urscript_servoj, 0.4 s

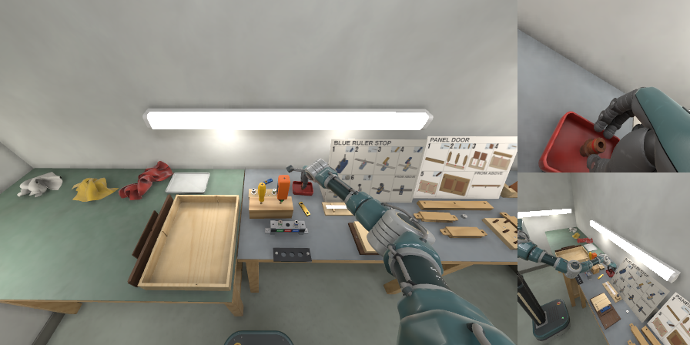R joints 55 30 -64 56 36 -48 44, 718 -228 50, 1 0 -100, 99 -17 1, 27, tips 15 25 124, 23 68 125, 6 67 126, -10 41 63, -21 39 56. Torso joints 809. Base. Head 0 45. Camera 136 -4 712, 70 0 -71, 0 -100 0
servoj([0.9520, 0.5278, -1.1167, 0.9773, 0.6259, -0.8387, 0.7593])
rq_move(183)
set_thumb([0.015, 0.025, 0.124])
set_index([0.023, 0.068, 0.125])
set_middle([0.006, 0.067, 0.126])
set_ring([-0.010, 0.041, 0.063])
set_little([-0.021, 0.039, 0.056])
set_torso([0.809])
set_base([0.000, 0.000, 0.0000])
set_head([0.0012, 0.7870])

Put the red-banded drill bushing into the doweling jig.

servoj([1.0095, 0.5646, -1.0961, 1.1362, 0.6017, -1.0318, 0.8633])
rq_move(160)
set_thumb([0.015, 0.022, 0.124])
set_index([0.023, 0.073, 0.125])
set_middle([0.006, 0.072, 0.126])
set_ring([-0.010, 0.041, 0.066])
set_little([-0.021, 0.039, 0.059])
set_base([0.000, 0.000, 0.0003])
